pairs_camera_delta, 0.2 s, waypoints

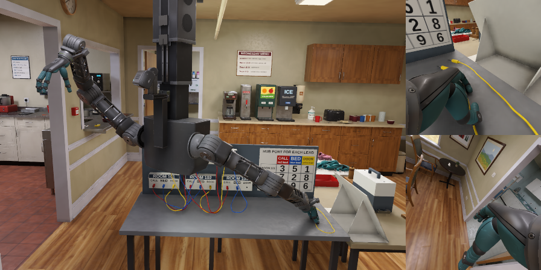R -612 -188 1255, -2 98 19, -55 15 -82, 96, tips 15 -12 123, 21 106 124, 4 106 125, -13 107 122. L 669 505 1737, 45 90 0, -34 17 -93, 16, tips 17 -25 107, 17 -69 108, 7 -44 74, -10 -40 66. Base. Camera 812, 3 -98 -19

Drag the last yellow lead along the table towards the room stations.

R: position x=+0 y=+0 z=+0 | L: position x=-28 y=+4 z=-1 rotation rx=+0.0 ry=-2.5 rz=-0.4 grip=+1 thumb thumb_x=-1 thumb_y=+1 thumb_z=+0 index index_x=+0 index_y=-1 index_z=+1 middle middle_x=+0 middle_y=+0 middle_z=+0 ring ring_x=+0 ring_y=-1 ring_z=+0 | base forward=+0 left=+0 turn_left=+0.0
